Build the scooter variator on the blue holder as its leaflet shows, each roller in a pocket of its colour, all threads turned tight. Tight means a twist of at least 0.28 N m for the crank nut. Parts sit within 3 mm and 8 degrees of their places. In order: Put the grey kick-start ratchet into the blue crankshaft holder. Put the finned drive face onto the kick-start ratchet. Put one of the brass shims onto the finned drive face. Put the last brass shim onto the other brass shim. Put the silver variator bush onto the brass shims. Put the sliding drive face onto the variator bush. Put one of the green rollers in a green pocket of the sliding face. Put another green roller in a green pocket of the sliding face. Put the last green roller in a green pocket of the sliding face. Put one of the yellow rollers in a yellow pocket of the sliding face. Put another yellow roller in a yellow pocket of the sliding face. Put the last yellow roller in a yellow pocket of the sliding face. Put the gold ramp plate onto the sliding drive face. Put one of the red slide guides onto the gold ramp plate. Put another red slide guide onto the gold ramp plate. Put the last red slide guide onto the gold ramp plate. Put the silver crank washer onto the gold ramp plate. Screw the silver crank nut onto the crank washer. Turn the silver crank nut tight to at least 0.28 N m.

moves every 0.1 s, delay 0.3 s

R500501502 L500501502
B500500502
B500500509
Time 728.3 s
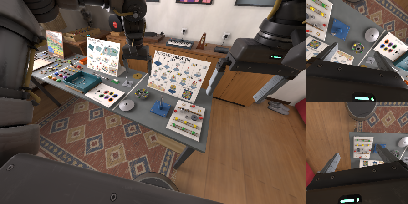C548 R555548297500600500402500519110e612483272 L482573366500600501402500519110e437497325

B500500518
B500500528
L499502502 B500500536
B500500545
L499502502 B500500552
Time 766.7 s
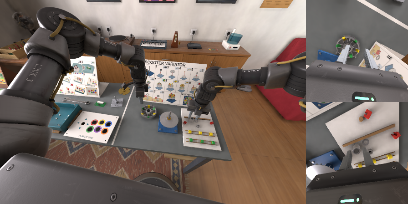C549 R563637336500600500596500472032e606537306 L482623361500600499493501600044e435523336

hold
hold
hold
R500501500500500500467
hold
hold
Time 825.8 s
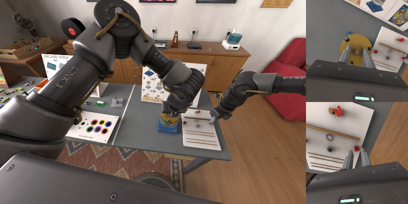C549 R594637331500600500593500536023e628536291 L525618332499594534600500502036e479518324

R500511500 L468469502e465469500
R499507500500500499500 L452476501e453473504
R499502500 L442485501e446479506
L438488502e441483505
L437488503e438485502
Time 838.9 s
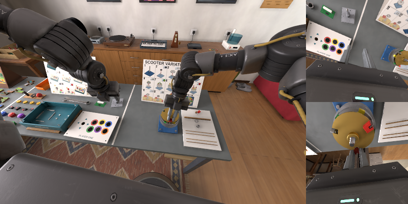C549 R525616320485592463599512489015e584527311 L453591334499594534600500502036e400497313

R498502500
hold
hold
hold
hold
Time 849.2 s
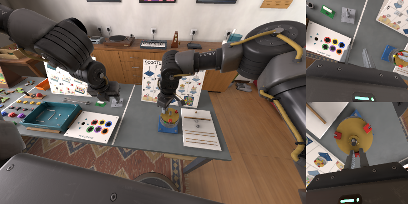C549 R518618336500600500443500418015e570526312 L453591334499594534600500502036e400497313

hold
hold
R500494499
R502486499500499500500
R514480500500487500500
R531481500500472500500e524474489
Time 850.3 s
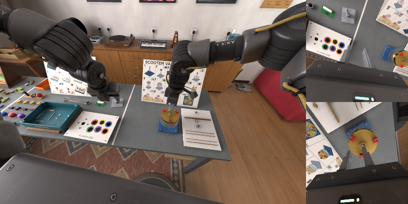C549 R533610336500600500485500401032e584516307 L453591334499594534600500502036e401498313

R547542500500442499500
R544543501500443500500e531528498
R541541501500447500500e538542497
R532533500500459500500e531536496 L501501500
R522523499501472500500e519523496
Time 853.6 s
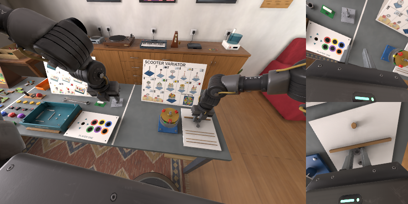C549 R572642336500600500599500490023e610538304 L453591334499594534600500502036e400497313

R460461496
R459462496
R458463496e470471503
R454466495
R451471495
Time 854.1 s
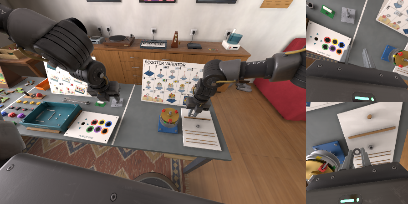C549 R555623335500600500599500489023e601526305 L453591334499594534600500502036e401497313

R451481495
R455490496
R466497497
R479500498
R490501499
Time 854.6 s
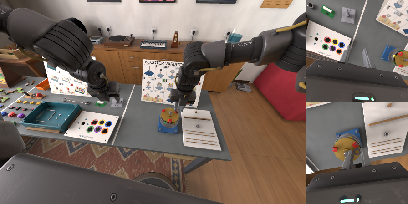C549 R531610332500600500599500489023e583517308 L453591334499594534600500502036e401497313

hold
hold
hold
hold
hold
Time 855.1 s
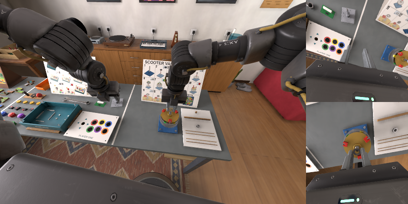C549 R525609331500600500599500489023e578518309 L453591334499594534600500502036e400497313

R500503500
R500505499
R500506499
R500506500
R500506500
R500506500
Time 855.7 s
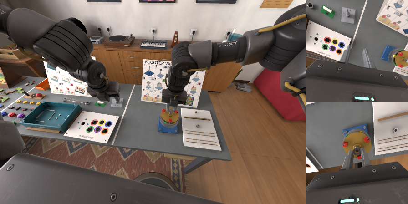C549 R525610331500600500599500489023e578518309 L453591334499594534600500502036e400497313

R500507500
R500507500
R500506500
R500505500
R500506500
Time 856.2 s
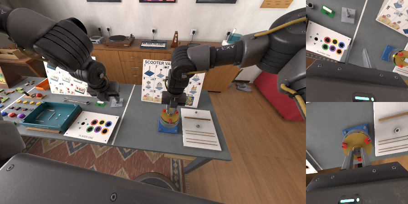C549 R525613331500600500599500489023e578521310 L453591334499594534600500502036e400497313

R500506500
R500506500
R500506500
hold
hold
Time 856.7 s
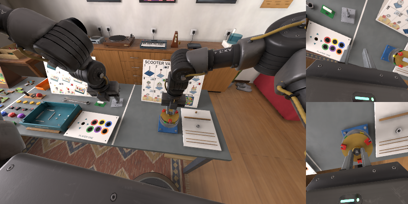C549 R525616331500600500599500489023e578522310 L453591334499594534600500502036e400497313

hold
R500501500500500500510
R500501500500500500507
hold
hold
R500497500
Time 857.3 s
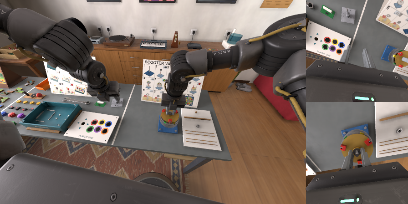C549 R525617331500600500599500489029e578523311 L453591334499594534600500502036e400497313

R500490500e499488496
R507482499500499500500
R518476498500496500500
R533483496500493500500
R547501495500490500500
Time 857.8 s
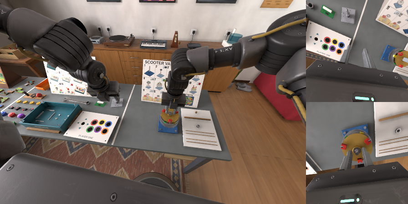C549 R526612331500600500599500490030e578519309 L453591334499594534600500502036e401497313

R553521495500489500500
R551533495500488500500
R547539495500488500500e536519493
R543542495500488500500
R540542496500488500500
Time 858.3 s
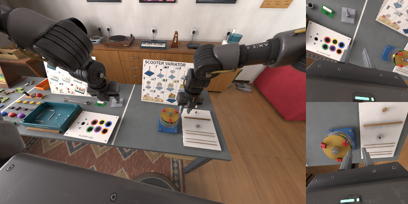C549 R549615329500600500600500507030e598520304 L453591334499594534600500502036e400497313

R537540496500489500500
R531534497500491499500
R521523498500494499500
R511512499
R504506499500499500500
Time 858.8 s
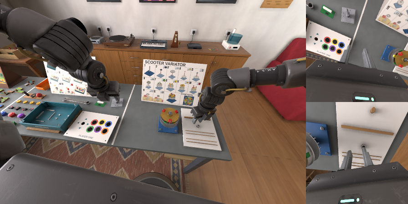C549 R569635327500600500596500528030e613532301 L453591334499594534600500502036e400497313

hold
hold
hold
hold
hold
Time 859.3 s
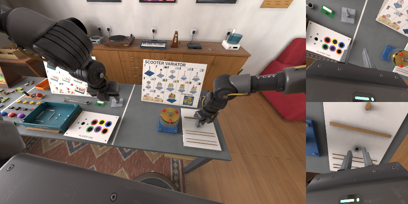C549 R572639327500600500595500530030e615535301 L453591334499594534600500502036e400497313

R499506501501500500497
R499511501
R500514500
R500513500
R500509500
hold
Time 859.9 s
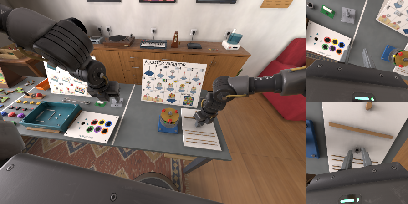C549 R572642327500600500595500530027e615537301 L453591334499594534600500502036e400497313

hold
hold
R500501500500500500473
hold
hold
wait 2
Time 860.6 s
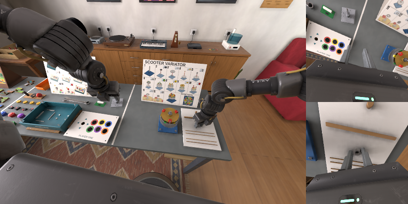C549 R572644327500600500595500530019e614539302 L453591334499594534600500502036e400497313

hold
R499497500
R498489500
R493480501500491500500e495480499
R484473502500474500500e488471501
R476470502500459500500e481469503
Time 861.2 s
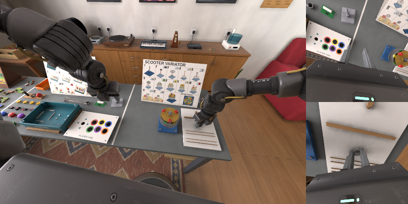C549 R572642327500600500595500530018e614537301 L453591334499594534600500502036e400497313

R470469503499450500500e476469504
R467470503499446500500e472470504
R466470504500445500500e469470503
R465471504500445500500e468469501
R464471504500444500500
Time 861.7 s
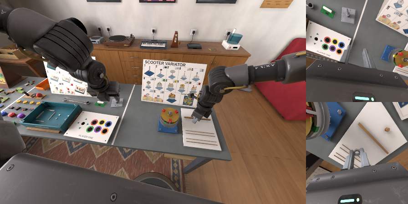C549 R559626328500600500551500586018e604522303 L453591334499594534600500502036e401497313

R464474503500444500500
R461478504500444500500
R460483505500446500500
R460489504500448500500
R466495504500457500500e465489499
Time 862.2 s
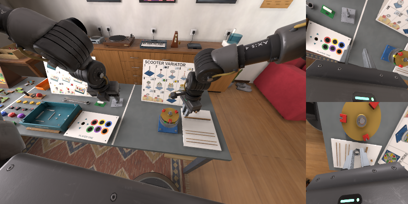C549 R541612330500600500455500589018e587509303 L453591334499594534600500502036e401497313

R476499503500471500500
R487500501500484501500
R496501500500493501500
hold
hold
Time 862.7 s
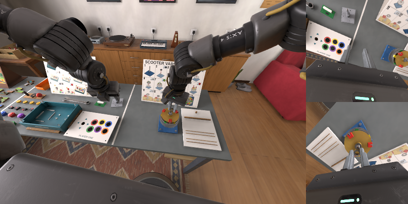C549 R526608331500600500410500543018e572505303 L453591334499594534600500502036e401497313

hold
R499501500
hold
hold
hold
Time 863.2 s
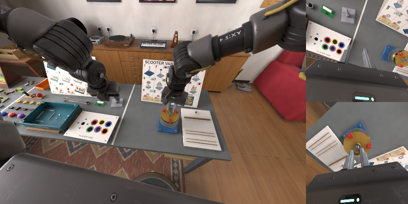C549 R525608331499600500409500542018e571505303 L453591334499594534600500502036e401497313

R500502500
R500504500
R499506500500500499500
R499506500
R500506500
R500506500
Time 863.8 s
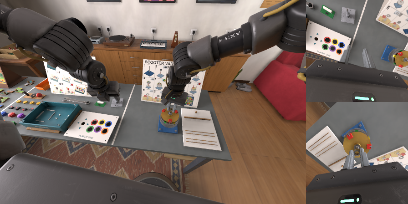C549 R525609331500600500409500542018e571506304 L453591334499594534600500502036e400497313

R500506500
R500506500
R500506500
R500506500
R500506500
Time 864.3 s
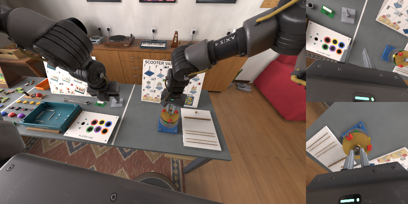C549 R525612331500600500409500542018e570507305 L453591334499594534600500502036e400497313

R500506500
R500505500
R500501500
hold
hold
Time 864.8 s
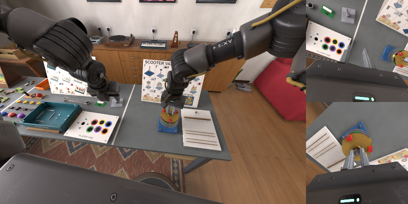C549 R525614331500600500409500542018e570509306 L453591334499594534600500502036e400497313

hold
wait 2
R500501501500516500500
R500501501500534500500
R500501501500549500500
R500501501500556500500
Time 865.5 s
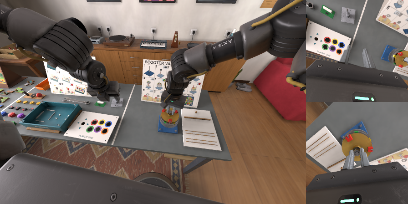C549 R525614331500600500410500543018e570509306 L453591334499594534600500502036e400497313

R500501501500558500500
R500501501500559500500
R500501501500560500500e506509503
R500501501500560500500
R500501501500560500500
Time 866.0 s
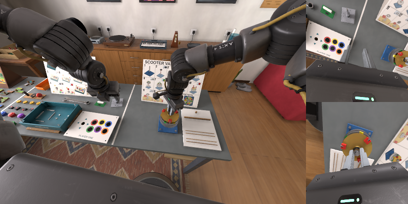C549 R525614331500600500481500598018e575515308 L453591334499594534600500502036e400497313

R500501501500559500500
R500501501500560500500
R500501500500560500500e504508502
R500501500500560500500
R500501500500559500500e500500500
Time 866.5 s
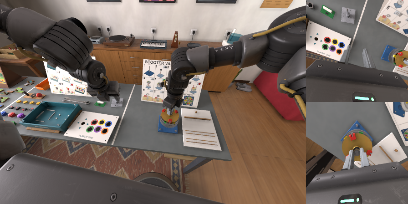C549 R525614331500600500577500563018e578522310 L453591334499594534600500502036e400497313

R500501500500559500500
R500501500500560500500e500500500
R500501500500560500500e499496499
R500501500500560500500
R500501500500559500500e499497499
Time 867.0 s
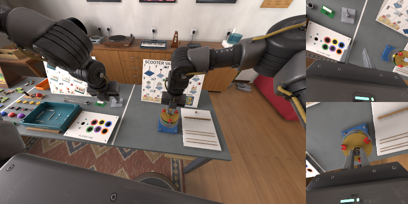C549 R525614331500600500592500461018e579524311 L453591334499594534600500502036e400497313

R500501500500560500500e499497499
R500501500500559500500e499496499
R500501500500560500500e500496499
R500501500500559500500
R500501500500559500500e499497499
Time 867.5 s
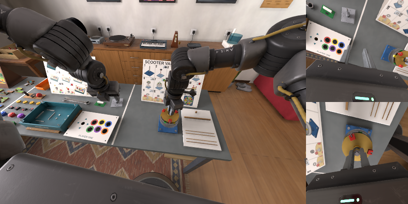C549 R525614331500600501509501400018e579523311 L453591334499594534600500502036e400497313

R500501500500560500500
R500501500500555500500e501503501
R500501501500536500500
R500501501500514500500
hold
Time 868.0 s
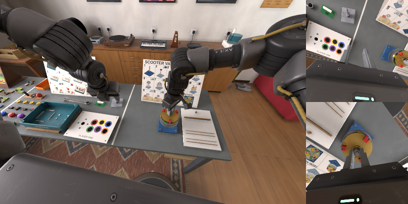C549 R525614331500600500417500444018e579524311 L453591334499594534600500502036e401497313

hold
R500501501500484500510
R500501501500467500500
R500501501500453500500e496489497
R500501500500446500500
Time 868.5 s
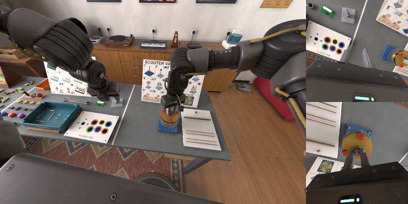C549 R525615331500600500407500463018e579525311 L453591334499594534600500502036e401497313

R500501499500443500500
R500501500500443500500e495487496
R500501500500443500500
R500501500500444500500
R500501500500444500500e494487495
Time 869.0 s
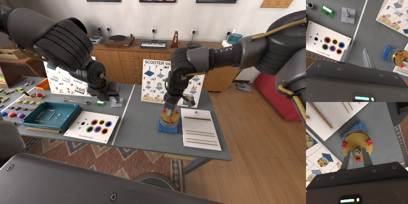C549 R525615331500600500472500404028e577520310 L453591334499594534600500502036e401497313

R500501500500442500500
R500501500500443500500
R499501500500444500500e493487495
R500501500500444500500
R500500500500442500500
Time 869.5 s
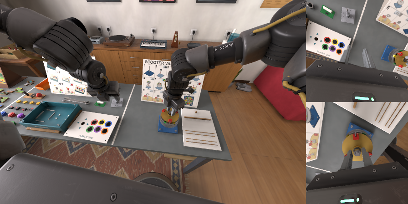C549 R525614331500600500568500427028e574514307 L453591334499594534600500502036e400497312

R500501500500443501500e492488495
R499501500500444501500
R500501500500444500500e495493497
R500501500500443500500
R499501500500443500500e498497498
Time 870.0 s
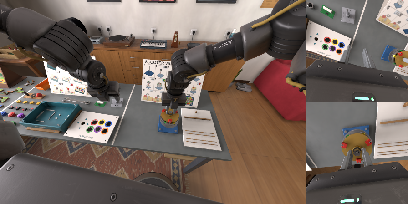C549 R525615331499600500595501530028e569508305 L453591334499594534600500502036e401497313

R500501500500443500500e500499499
R500501500500443500500
R500501500500443500500e501499500
R500501500500443500500
R500501500500443500500e503501500
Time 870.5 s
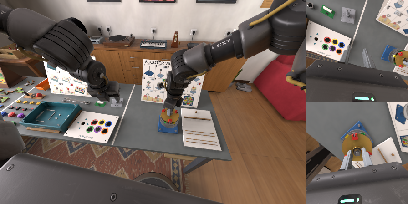C549 R525615331500600500523500597028e568507304 L453591334499594534600500502036e400497313

R500501500500443500500
R500501500500448500500e503501500
R500501500500466500500
R500501500500487500500
R500501500
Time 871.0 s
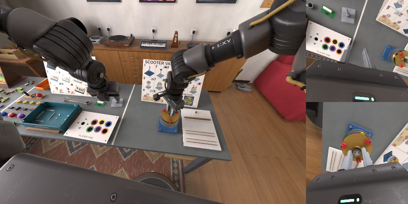C549 R525614331500600500436500577028e568507304 L453591334499594534600500502036e400497312

hold
hold
hold
R500501500500516500472
R500501500500533500500
R500501500500546500500
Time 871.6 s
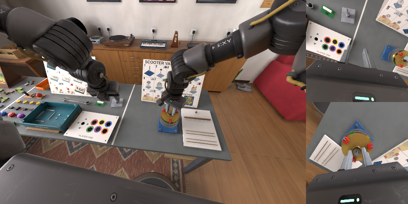C549 R525614331500600500422500563028e568507305 L453591334499594534600500502036e400497313

R500501501500552500500
R500501501500556500500
R500501501500558500500
R500501501500557500500
R500501501500557500500e506510504
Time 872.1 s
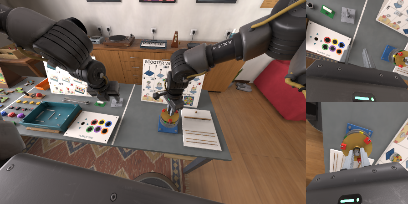C549 R525614331500600500491500600020e572512307 L453591334499594534600500502036e400497313

R500501501500557500500
R500501501500557500500
R500501501500557500500e506510503
R500501501500557500500
R500501500500556500500
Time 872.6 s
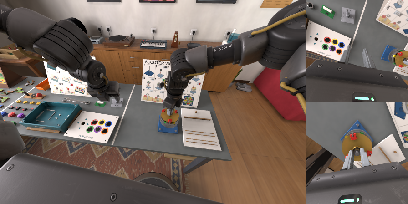C549 R525615331500600499574501567020e576519309 L453591334499594534600500502036e400497313

R500501500500556500500e504508502
R500501500500557500500
R500501500500557499500e500503501
R500501500500557500500e498499500
R500502500500557500500e500497499
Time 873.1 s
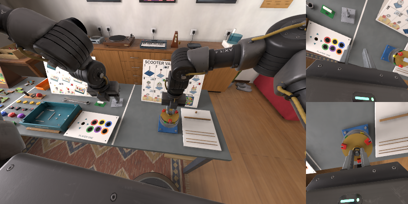C549 R525615331499600500596500471020e579524311 L453591334499594534600500502036e400497313

R500502500500557500500e498496499
R500501500500556500500
R499501500500557500500e499499500
R499501500500556500500e498497499
R499501500500557500500
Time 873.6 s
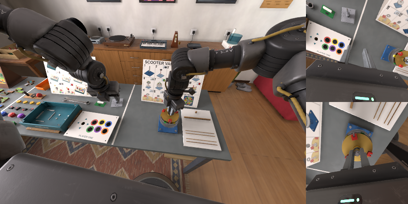C549 R525615331500600500524500403018e579524311 L453591334499594534600500502036e400497313

R499501501500557500500e500497499
R499501501499556500500e498496499
R499502501500554500500
R500501501500534500500
R500501501500513500500
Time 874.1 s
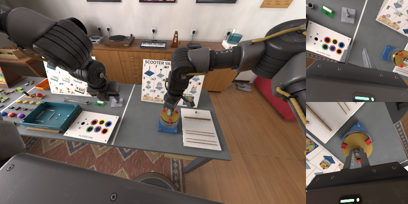C549 R525615331500600500430500429018e579524311 L453591334499594534600500502036e400497313

hold
hold
R500501501500483500510
R500501501500466500500
R500501501500454500500e496488497
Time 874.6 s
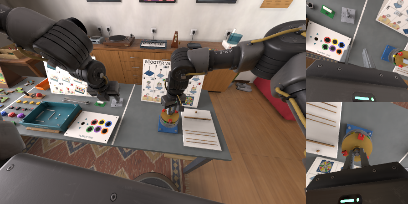C549 R525615331500600500407500463018e579525311 L453591334499594534600500502036e400497313

R500502501500447500500
R500501500500443500500
R500501500500442500500e495486496
R500501500500443500500
R500501500500443500500
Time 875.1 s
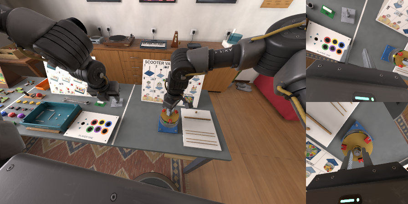C549 R525615331500600500453500411028e578521310 L453591334499594534600500502036e400497313

R500501500500444500500e494487495
R500501501500443500500
R500501500500442500500
R499500500500443500500e494486495
R500501500500444501500
